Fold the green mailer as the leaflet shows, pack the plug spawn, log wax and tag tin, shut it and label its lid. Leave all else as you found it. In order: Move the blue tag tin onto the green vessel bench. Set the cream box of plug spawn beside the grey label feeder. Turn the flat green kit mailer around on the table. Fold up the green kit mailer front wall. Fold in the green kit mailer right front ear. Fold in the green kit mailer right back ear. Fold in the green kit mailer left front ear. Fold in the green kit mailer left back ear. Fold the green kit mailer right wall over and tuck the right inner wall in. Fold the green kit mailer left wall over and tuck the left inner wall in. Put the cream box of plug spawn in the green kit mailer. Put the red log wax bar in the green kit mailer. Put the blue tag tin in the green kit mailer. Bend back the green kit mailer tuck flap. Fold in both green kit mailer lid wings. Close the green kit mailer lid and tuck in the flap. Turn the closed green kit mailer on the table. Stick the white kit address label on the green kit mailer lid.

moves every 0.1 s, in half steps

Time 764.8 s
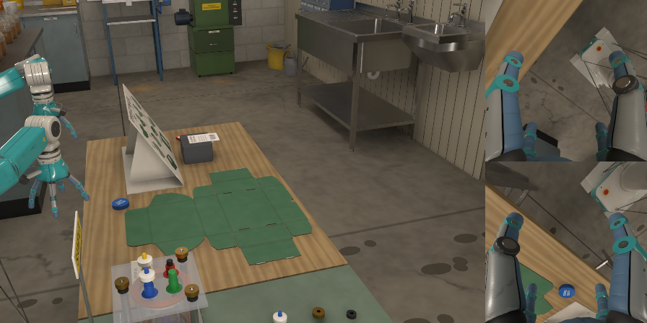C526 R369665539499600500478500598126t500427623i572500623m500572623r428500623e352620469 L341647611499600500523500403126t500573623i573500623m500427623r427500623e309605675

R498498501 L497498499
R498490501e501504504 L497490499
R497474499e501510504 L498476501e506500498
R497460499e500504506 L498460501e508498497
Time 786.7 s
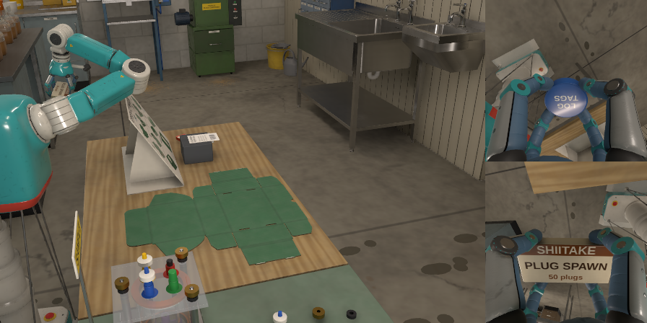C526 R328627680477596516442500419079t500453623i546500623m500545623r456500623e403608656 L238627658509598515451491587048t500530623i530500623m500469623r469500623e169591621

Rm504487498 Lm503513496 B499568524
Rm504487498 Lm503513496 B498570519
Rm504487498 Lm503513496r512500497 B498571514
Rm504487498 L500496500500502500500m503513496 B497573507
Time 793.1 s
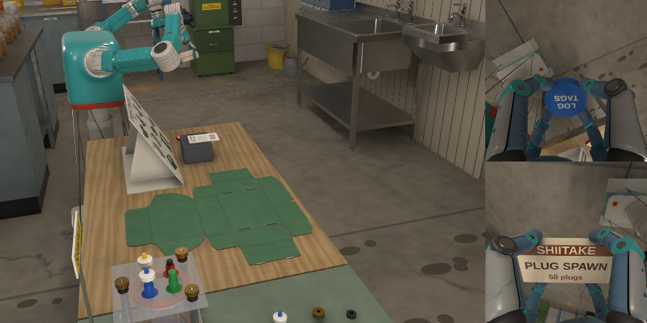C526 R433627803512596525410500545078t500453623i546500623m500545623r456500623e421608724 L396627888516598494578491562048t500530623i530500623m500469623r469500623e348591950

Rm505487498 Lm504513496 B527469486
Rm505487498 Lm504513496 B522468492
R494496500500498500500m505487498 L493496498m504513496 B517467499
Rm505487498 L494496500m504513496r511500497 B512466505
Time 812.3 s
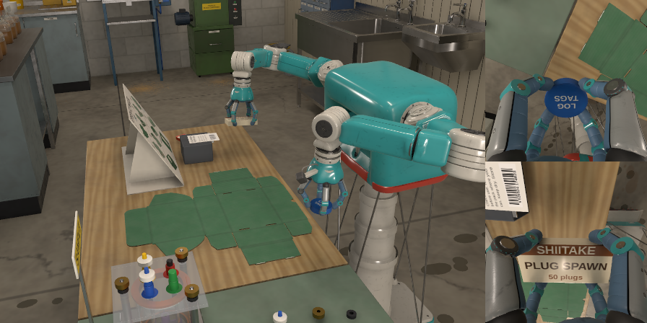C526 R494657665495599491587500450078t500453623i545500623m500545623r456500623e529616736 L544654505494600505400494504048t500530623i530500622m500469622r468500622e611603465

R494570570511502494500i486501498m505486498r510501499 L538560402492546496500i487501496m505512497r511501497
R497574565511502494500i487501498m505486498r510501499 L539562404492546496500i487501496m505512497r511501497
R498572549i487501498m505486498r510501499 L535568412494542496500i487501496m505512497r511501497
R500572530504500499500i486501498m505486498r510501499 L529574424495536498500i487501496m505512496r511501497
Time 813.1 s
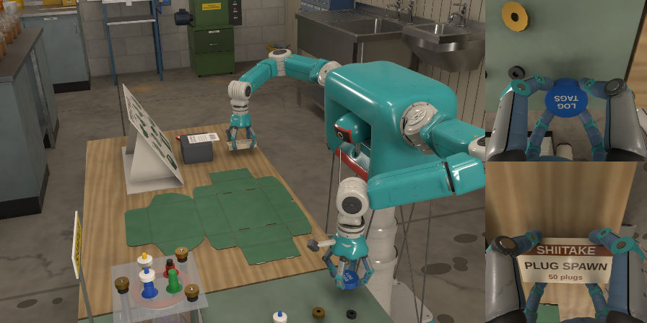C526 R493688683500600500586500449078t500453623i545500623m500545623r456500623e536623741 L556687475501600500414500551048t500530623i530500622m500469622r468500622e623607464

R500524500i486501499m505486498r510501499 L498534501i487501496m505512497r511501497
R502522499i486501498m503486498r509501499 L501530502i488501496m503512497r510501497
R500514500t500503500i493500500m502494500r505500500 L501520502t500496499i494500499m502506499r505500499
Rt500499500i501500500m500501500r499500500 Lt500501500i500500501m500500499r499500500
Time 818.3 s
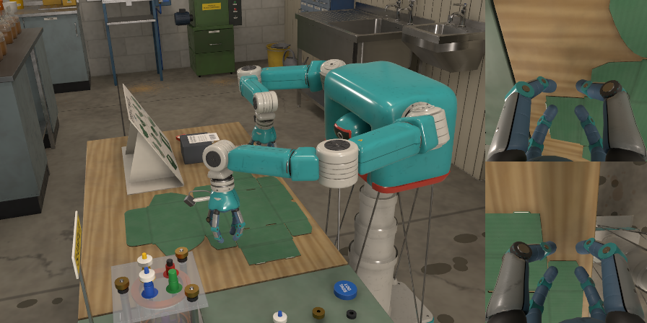C526 R512680635496599517586512450038t500474623i526500623m500526623r475500623e504627698 L485680513504598483414512550038t500526623i525500623m500474623r474500623e551622499

R498526505 L504526499
R496550508 L504550499500498500500
R496556508500498500500 L504556501
R496548506 L504548501
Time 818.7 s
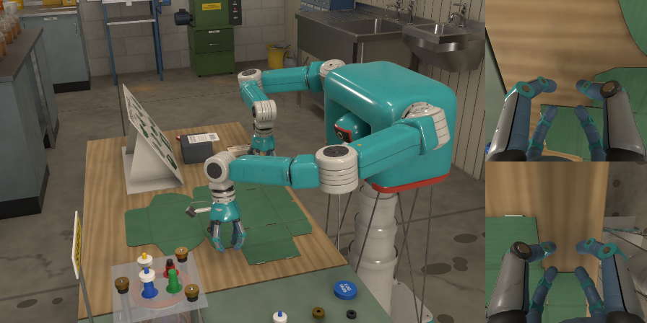C526 R511689636496598517586512451038t500474623i526500623m500526623r475500623e505632699 L485689513505598483414512549038t500526623i525500623m500474623r474500623e551626499

R498536501 L504536501
R500524500 L503526501
R501516502 L503514501
R501516502m500503502r497500501
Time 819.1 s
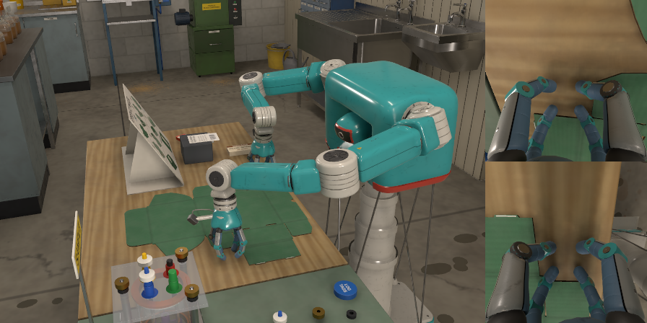C526 R511693636495599516586512451036t500474623i526500623m500524621r477500622e506634699 L486693513503599483414511549037t500525623i525500623m500474623r475500622e551629499

Rr496500502
Rm500504503r495500502 L502512499t500502501r498500501
R501512502m500505503r494500503 L503512501r498500502
R496506495m500506504 L505508509r497500502
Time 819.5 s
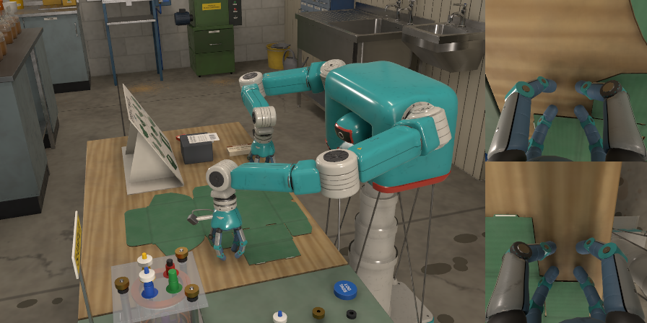C526 R511693636495599516586512451035t500474623i526500623m500523621r477500621e506635699 L486694513503599484414511549037t500525622i525500623m500474623r475500622e551629499

R492500488502498499500m500507504r493500503 L513504514499498498500t500503501
R477500483501488502500m500508504r492500504 L542504500499486498500
R468502479501476502500r492500503 L574504476499476498500r494500502
R462502475503470501500m500507503r493500503 L593506464499470496500t500502501
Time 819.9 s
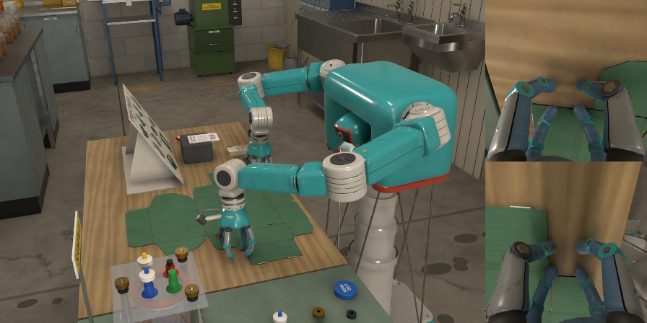C526 R507693633494599515591512459038t500474623i526500623m500526623r475500623e505634697 L494693513504599484410511541040t500527623i526500623m500474623r476500623e556628492

R459504472503468501500m500506503r493500502 L596506465501468496500
R455504473501468502500m500505502 L593506474501468497500t500500501r494500502
R451506475501470504500r493500501 L589508482499468496500
R444506479504470505500 L579508496499468496500t500498500
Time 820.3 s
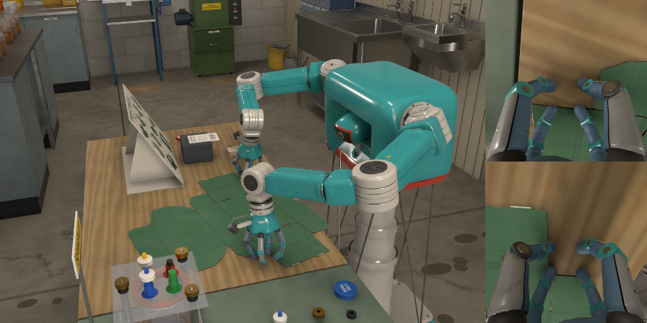C526 R498692627491599515598512482043t500474623i526500623m500530624r473500624e503632692 L512693507508599486402510519041t500529624i526500623m500474623r475500623e570627479

R437506482504468507500m500500501r495500501 L571508509501468496500
R433506483505468509500m500498501r496500501 L567510517501468496500t500498500
R435506482507470508500m500496500r496500501 L567508521501468496500t500498500r494500501
R437508477507470508500m500496500 L568508525501468496500t500498500
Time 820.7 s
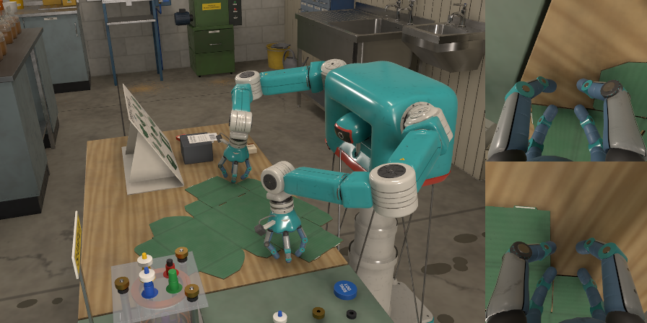C526 R484692623484598515599515505043t500474623i526500623m500531624r473500624e502630687 L526693510511599488401510496039t500527624i526500623m500474623r475500623e577627474

R438508475505468509500m500495500 L565510528501468496500t500498500
R442506471503468509500m500496500r496500501 L562510534501468496500
R442506467505468509500m500497500 L561510536501468496500
R445504464505468509500m500498500 L560510539501468496500
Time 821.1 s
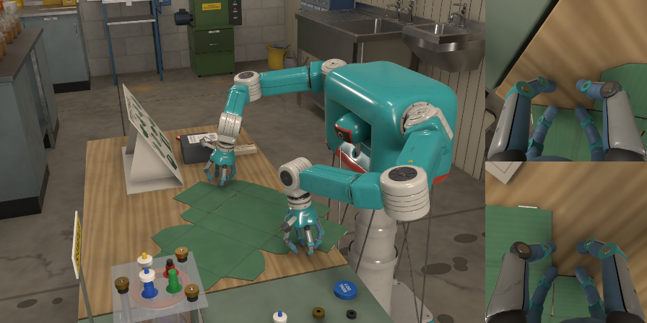C526 R472692617477596513594519528038t500474623i526500623m500526624r475500622e501629680 L538693517513599492404510472038t500526623i526500623m500474623r474500623e582627471

R448504461504468511500m500499500r494500502 L559510541500470494500t500499500
R448504461503468509500 L552510548500470494500
R446504459503468509500 L546510554501468496500
R445504458501468510500m500501500r493500503 L539510557502468495500t500499500r495500502
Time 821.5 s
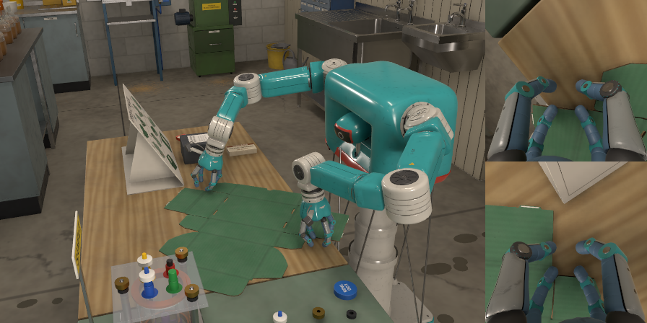C526 R460692609468594509583523550037t500474623i526500623m500524623r475500622e501628672 L548693526514599495414510451038t500526623i526500623m500474623r474500623e582629472

R449504456501470510500 L535510560502470495500
R452504453501470510500m500502500r492500503 L532510563502470495500
R455504450501468508500r491500503 L528510564501468496500
R459504449501468508500 L525510567501468496500
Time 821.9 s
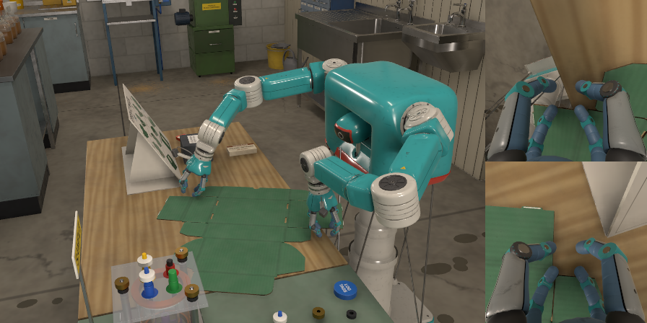C526 R450692599461592501568528568038t500474623i526500623m500525623r476500622e502629663 L554693539516599499428510432037t500525623i526500623m500474623r475500623e577634475

R465502453501470508500r490500503 L524506564503472497500
R476490472500482506500m500501500 L521490537503482497500t500501500r493500503
R485474493m500501500r489500503 L513466508501496497500
R492444503501498496500 L490436482498510501500t500501500r501500500
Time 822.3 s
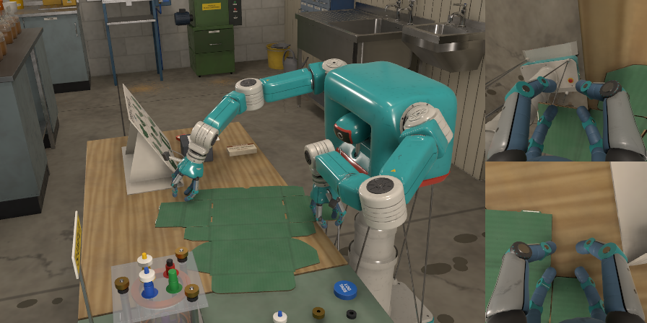C526 R444690593458591496557529577039t500474623i526500623m500526623r469500625e503628657 L557690547516599502438512423038t500526623i526500623m500474623r469500625e573635478

R503420508500502487500r501500500 L466422467496524506500r504500498
R530426519497510484500r506500498 L436446448493538511500r505500498e505448490
R558450533492518484500r507500498 L414478434492550513500e511464488
R576472544489524487500m500499500 L405492427490556514500
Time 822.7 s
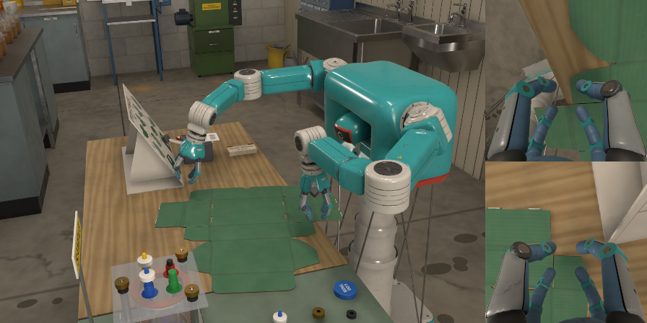C526 R450676597468595496565525572039t500474623i526500623m500527623r471500624e501621664 L544679536509599494419504442038t500526623i526500623m500474623r473500623e574625476

R584488547489526487500 L406496424491556516500
R587494548489526487500 L406496424491556518500
R588496548489528487500r501500500 L406496424489558518500
R587496550489528487500 L404496425489558517500
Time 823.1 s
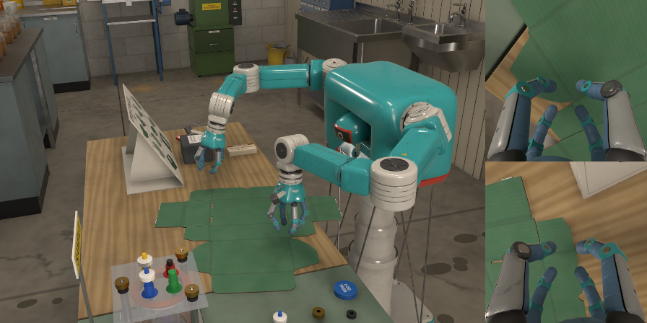C526 R468674607475597493580525555038t500474623i526500623m500526623r473500623e500620681 L523679519493599487403490480038t500526623i526500623m500474623r474500623e576623474

R587496550489526487500 L405496427489556517500
R587496548490526489500e511498564 L407496426489556518500
R586496547490528489500e513496563 L406494424491558518500
R587496548487528487500 L406496424491558518500
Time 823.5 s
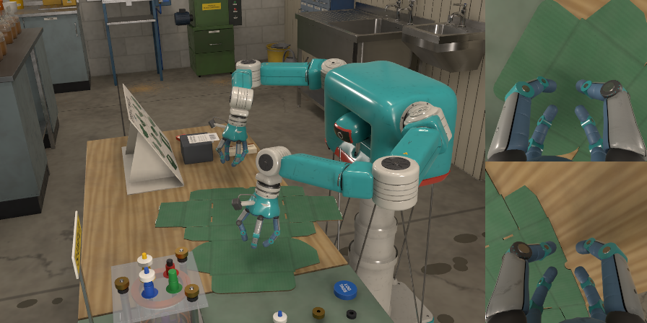C526 R485674616480597490590522538038t500474623i526500623m500526623r474500623e503620696 L504679505477596487404480517038t500526623i526500623m500474623r474500623e577622474

R585498549489526487500 L405496427489556518500
R585496549489526487500 L402494426489556518500
R581496544490526489500 L410494429491554516500
R551496527494516494500 L445496458495534510500
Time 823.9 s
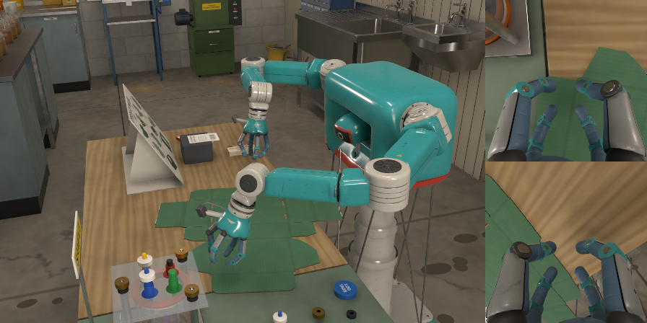C526 R505673627486598484598516515038t500474623i526500623m500526623r474500623e508621708 L480678487460592494425471559038t500526623i526500623m500474623r474500623e572625477

R518498511 L482498489498512505500
L499498503
hold
hold
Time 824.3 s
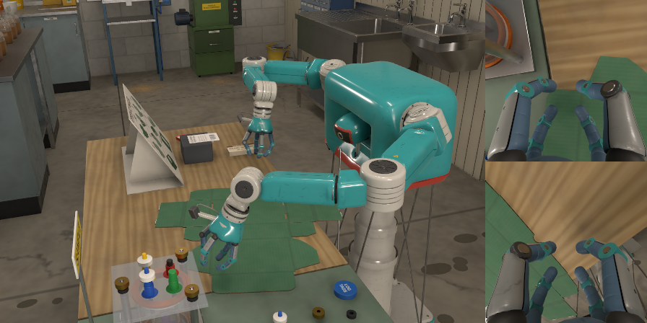C526 R507674628487598483598515513038t500474623i526500623m500526623r474500623e508621710 L478678485458591495429470564038t500526623i526500623m500474623r474500623e571625478

hold
hold
R501498497
hold
L501498502
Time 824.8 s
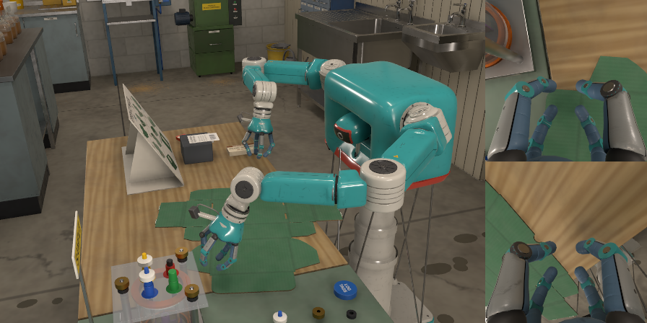C526 R507674628487598483598515513038t500474623i526500623m500526623r474500623e508621709 L478679485458591495429470564038t500526623i526500623m500474623r474500623e571625478

hold
hold
L482518504500504500500
L461538505500508500500
L454548507500510500500
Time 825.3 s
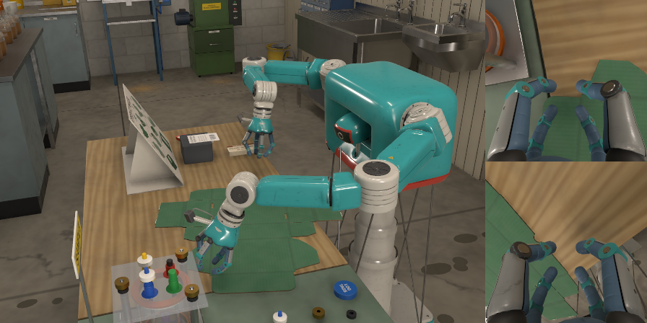C526 R507674628487598483598515513038t500474623i526500623m500526623r474500623e508621709 L473683486458591497431470566038t500526623i526500623m500474623r474500623e567628481

L460546505500510500500
R503496501 L478538503
L496528501
L511516502
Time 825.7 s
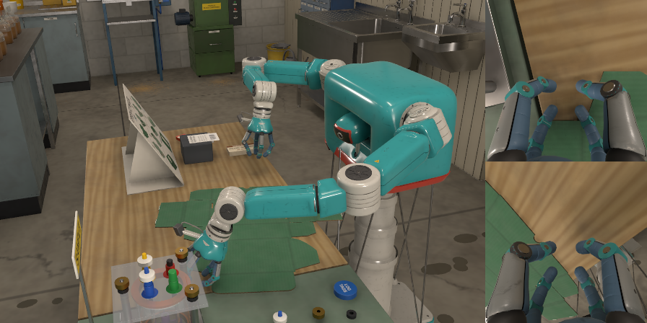C526 R507674628487598483598515513038t500474623i526500623m500526623r474500623e508621710 L468692487458591499434470569038t500526623i526500623m500474623r474500623e562633487

L523506505500498500500
L548504498499490498500
L569504487501482496500
L581502483502478493500m500497501r497500501
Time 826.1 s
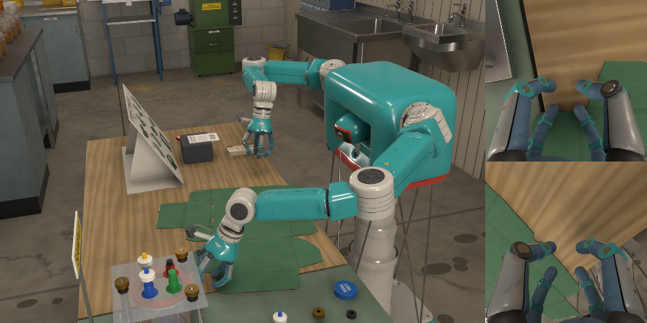C526 R507674628487598483598515513038t500474623i526500623m500526623r474500623e508621710 L476693486459591496429471564036t500526623i526500623m500477622r476500622e569632480

L584502486501476491500m500496501
L583504490501476491500m500495501r496500501e553480465
L582504493502476493500
L583504497504476492500m500494501r495500501
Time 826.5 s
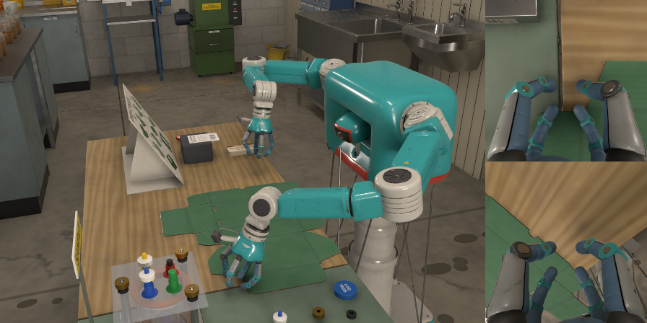C526 R507673628487598483598515513038t500474623i526500623m500526623r474500623e508621710 L493693484465593490418474551037t500526623i526500623m500476622r476500622e581628472

L585504500503476490500m500494502r495500502
L584504503503476490500
L585506507504476492500m500494502r494500502
L584506511504474492500m500494502
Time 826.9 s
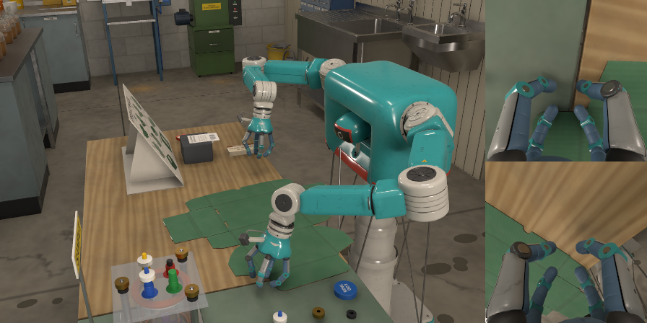C526 R507674628487598483598515513038t500474623i526500623m500526623r474500623e508621710 L508693484471595487410477537037t500526623i526500623m500475622r475500623e592625467

L586506515504474492500r494500502
L582508518504476492500m500493502
L583508520504476492500r494500502
L581508525506476492500m500492503r493500502
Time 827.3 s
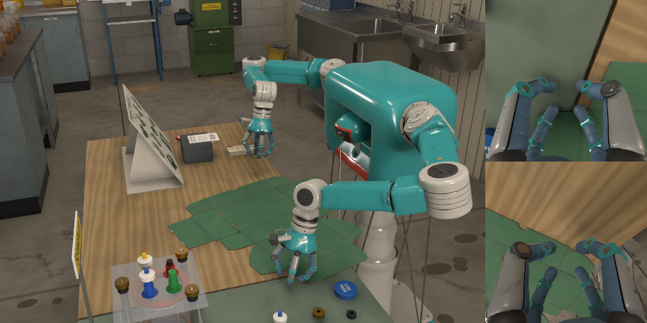C526 R507674628487598483598515513038t500474623i526500623m500526623r474500623e508621710 L527693488478596485403481517037t500526623i526500623m500476622r476500623e601622465

L580508530506476492500
L579508534506476494500m500491503
L580508536506476494500m500490503r492500503
L579510538506476494500r491500503e525488498
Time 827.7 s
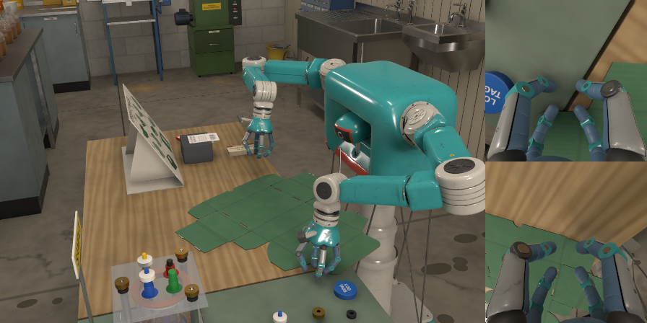C526 R507674628487598483598515513038t500474623i526500623m500526623r474500623e508621710 L543693494484598485401484500036t500526623i526500623m500476622r475500622e608619463

L570506537506478494500m500489503
R505500502 L546490522504486494500
R508504506 L516470503m500489503
R511506507499502498500 L486438503501500497500m500495501r497500501
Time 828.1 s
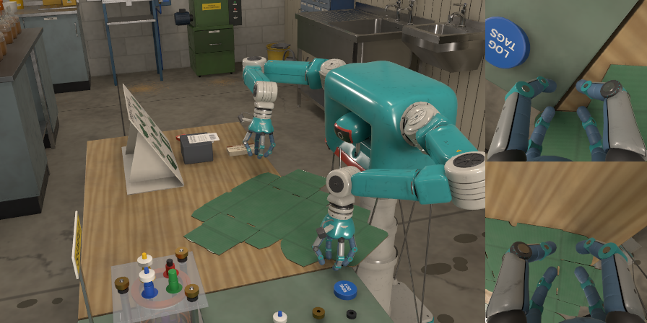C526 R508674629487598483598515513038t500474623i526500623m500526623r474500623e509621710 L552690499489599487401488489045t500526623i526500623m500467625r468500625e612616463

R511504507 L464422512506500494500m500505499r504500499
R510504505 L433444527511500490500m500508498r506500498
R508506506 L407476538517500488500
R508506506 L397492544519500487500
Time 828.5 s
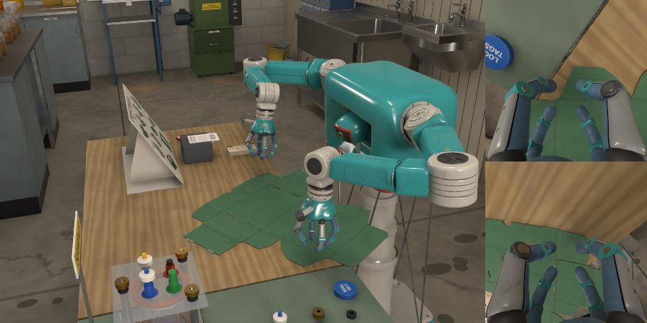C526 R510675630488598483598515512038t500474623i526500623m500526623r474500623e509622711 L541680503494600493401494488042t500526623i526500623m500471624r472500624e599617465

R511506507 L395496545518500485500
R511506507500502500500 L397496544516500486500e389526547
R511506507 L396496542517500488500r501500500e394520555
R511504507 L394496543519500487500e399518564
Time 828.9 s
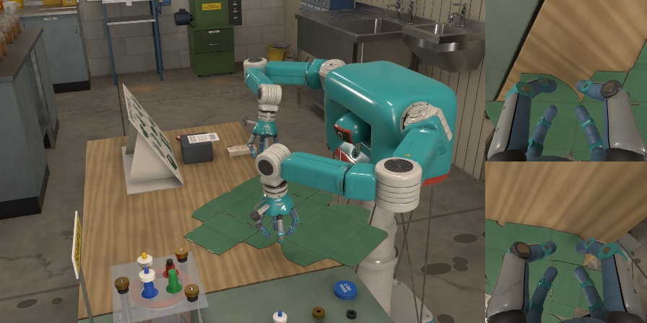C526 R512678631488598483598514511038t500474623i526500623m500526623r474500623e510623712 L516679514507599508401508489039t500526623i526500623m500473623r473500623e575624475

R508504506 L401498538517500488500
R506502504 L438498523511500494500
hold
hold
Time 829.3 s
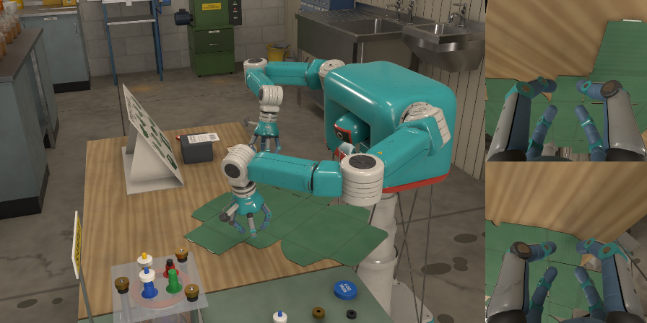C526 R513678632488598483598514511038t500474623i526500623m500526623r474500623e510624713 L502679520513598517402515490039t500526623i526500623m500473623r474500623e562626485

hold
L500498500
hold
R511506507508502493500 L501508504498500501500
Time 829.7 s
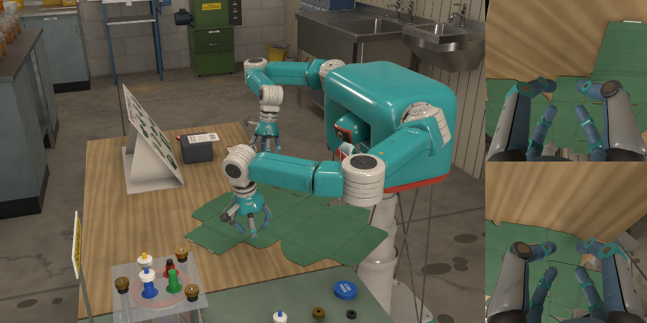C526 R513678632488598483598514511038t500474623i526500623m500526623r474500623e510624713 L502679520513598517402515490039t500526623i526500623m500473623r474500623e563626485

R527520516522504484500 L499526511496504501500
R536532524530506477500 L499540515497506503500
R541536526533506474500 L499544515497506503500
R536534526528504478500e490516472 L500538513497506503500
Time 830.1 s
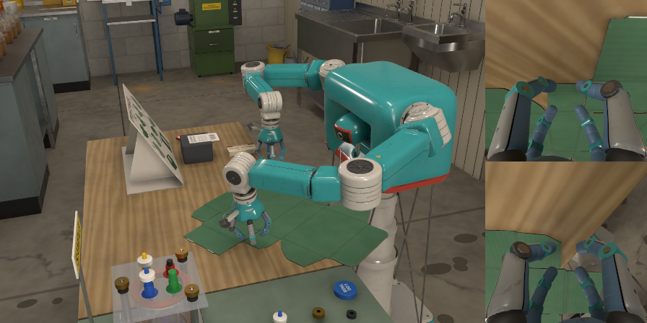C526 R520685637503600503600497508038t500474623i526500623m500526623r474500623e507627707 L502687522512598514401513493039t500526623i526500623m500473623r474500623e562629487

R525534519519504483500e494514483 L500530506
R516532509511502490500 L500522500498500501500
R508528504 L502518499
R503518501 L503510501
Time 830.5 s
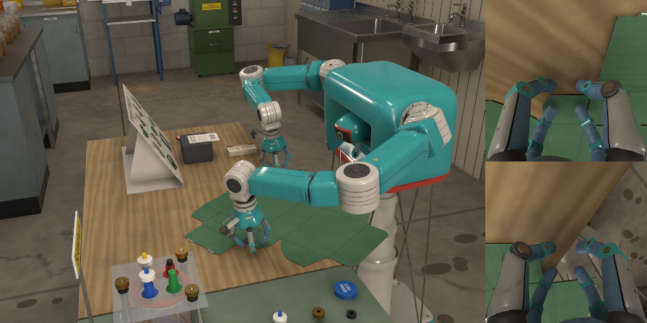C526 R524692640512598513599487506038t500474623i526500623m500526623r474500623e507630704 L501693523512599513401512494039t500526623i525500623m500473623r474500623e561632488

L503504501
Li501500500
hold
Rt500499501
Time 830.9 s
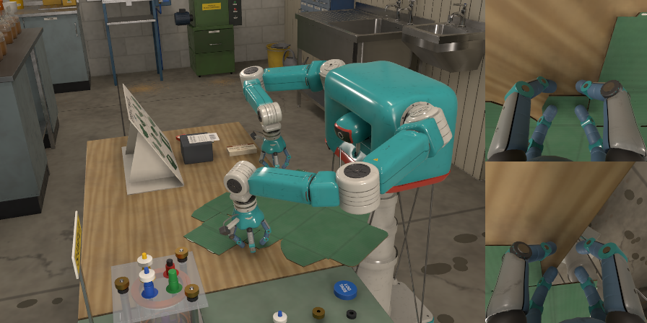C526 R524693640511599513599488506038t500475623i526500623m500526623r474500623e507630704 L501693523511599512401512494039t500526623i525500623m500473623r474500623e561632488

R501504497 L502504506t500501501i502500501
R497502491 L503504516
R480502486502494499500t500498501 L513504514502494499500
R453502487502482499500r498500501 L530504496502482499500
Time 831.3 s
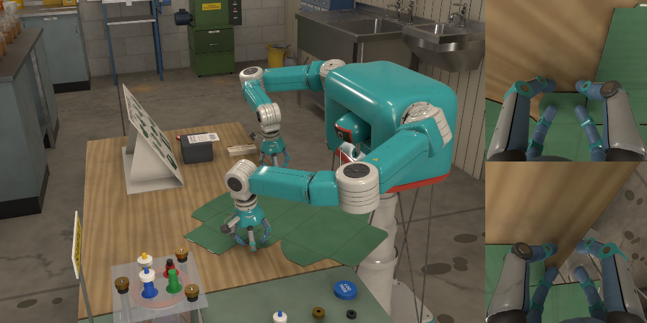C526 R522693638511599513599488507036t500477622i526500623m500526623r476500622e506631702 L502693525510599513401511492039t500526623i526500623m500473623r474500623e561632487

R436502486500474500500 L546506480501474497500
R429502484500470500500t500495502r497500501 L551506476501470497500
R426502483500470500500t500494502r496500502 L550506481501470497500
R428502480500470500500t500493502r495500502 L550506485501470497500
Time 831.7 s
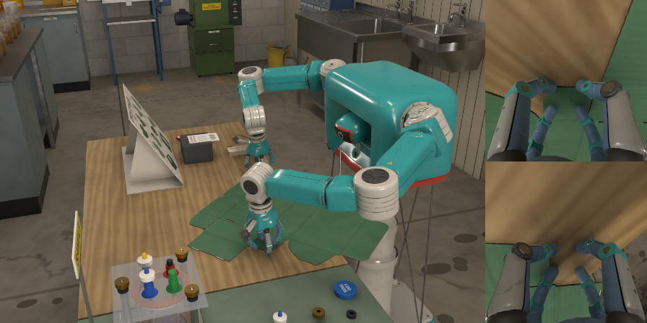C526 R508693635509598516595487528035t500477622i526500623m500526623r476500622e505629699 L511693521507599515405511472039t500526623i525500623m500473623r474500623e570632479

R428502476499470503500 L550506487501470497500
R427502472499470503500t500492503r495500502 L549506489501470496500
R428502470500470500500 L549506494501470496500i503500501
R429502467500470500500t500493502r494500501 L550506498501470497500
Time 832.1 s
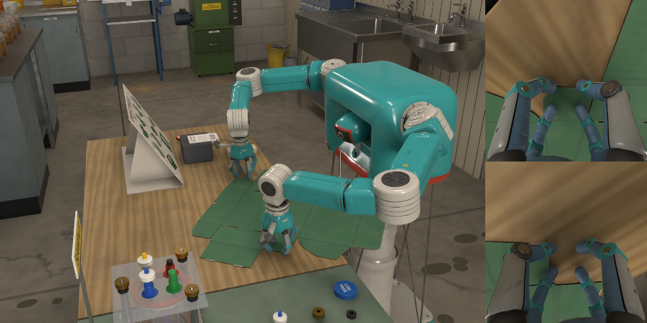C526 R493693630505598517587487548037t500475623i526500623m500526623r475500623e503628692 L520693519504599516413511452039t500526623i525500623m500473623r474500623e579631473

R433504466501470502500r495500501 L549506502501470497500
R435504465501470502500t500493502r495500501 L549508508501468497500
R437504465501470502500 L549508515501468497500
R439504464501472502500 L549508519503470497500i503500502
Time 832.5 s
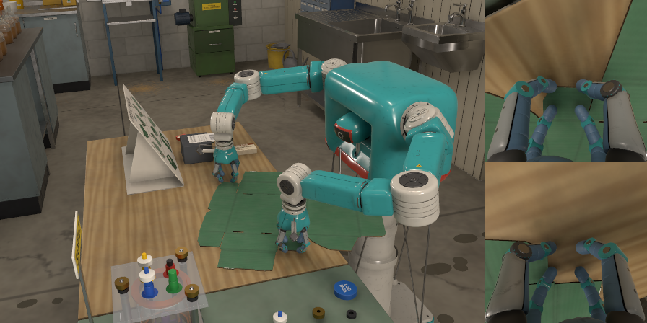C526 R479693623501598517574487566038t500474623i526500623m500526623r473500623e501628682 L530693520499599516426510434040t500526623i525500623m500473623r474500623e587629469

R440504461501472502500 L546508522503470497500
R443504458500470500500r497500501 L545508525501470497500
R446504455500470500500 L544508529501470497500i504500502
R448506452501470502500 L543508532503470497500
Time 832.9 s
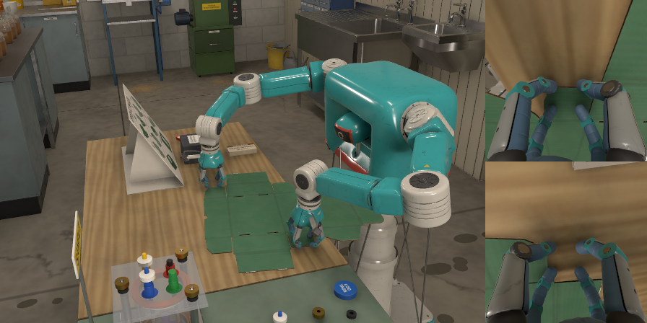C526 R467692615498598517559487580038t500474623i526500623m500526623r473500623e501628669 L538693525496599515442510419040t500527623i525500623m500473623r474500623e592629468

R448506448501470502500r498500501 L541508532503470497500i505500502
R449506445500470500500 L539510533503470497500
R462498458501476502500 L533502527503476497500i506500502
R480486484501488502500 L525490512t500499500
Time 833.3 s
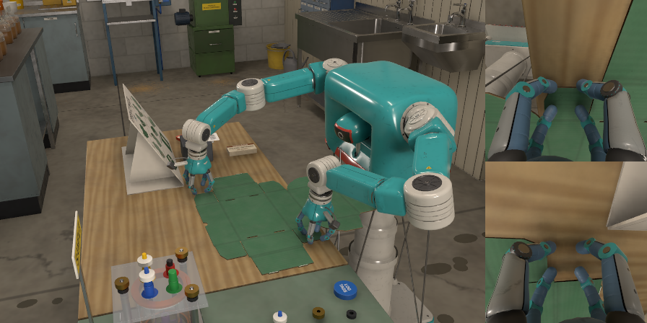C526 R457692605495598517541487590039t500473624i526500623m500526623r472500624e504628653 L545693531493599515459511410040t500527623i525500623m500473623r474500623e593630467

R490468501r499500501 L515470501502496499500
R496446506t500501500r501500500 L510450499i502500500
R499434504t500504498r502500499 L510438499i498500499
R499432503t500505498r503500499 L508432497i497500499
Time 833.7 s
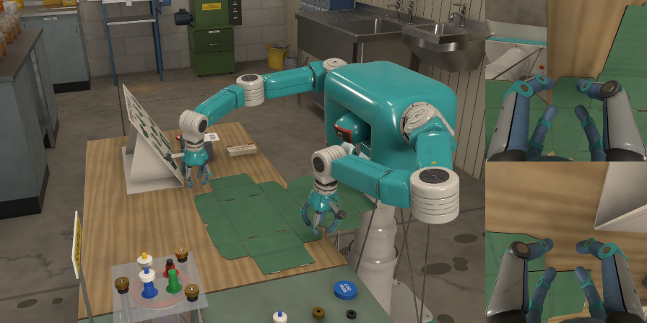C526 R455683605494598516540487591042t500470625i526500623m500526623r472500624e503623654 L548684531493599516461512409039t500526623i529500624m500473623r474500623e595625466

R499446503r502500499 L504446499i497500499
R501472502 L504472501
R503492501500498500500t500501500
hold
